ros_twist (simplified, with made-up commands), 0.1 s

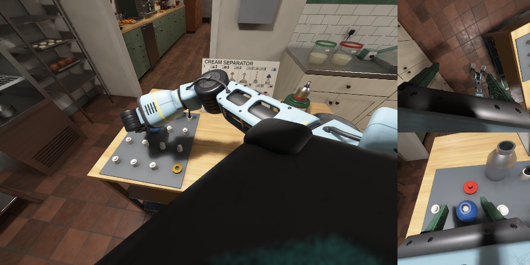R 678 -188 906, 56 -44 -70, -62 -79 1, 75. L 472 410 1160, 0 0 -100, 0 -100 0, 110. Base. Head -40 48. Camera 137 -51 1380, 51 -43 -74, -64 -77 0

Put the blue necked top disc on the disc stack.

right_twist: {linear: {x: -0.006, y: 0.000, z: -0.085}, angular: {x: 0.00, y: 0.00, z: 0.00}}
right_gripper: {position: 0.075}
left_twist: {linear: {x: 0.000, y: 0.000, z: 0.000}, angular: {x: 0.00, y: 0.00, z: 0.00}}
left_gripper: {position: 0.110}
cmd_vel: {linear: {x: 0.000, y: 0.000}, angular: {z: 0.00}}
head: {pan: 0.00, tilt: 0.00}
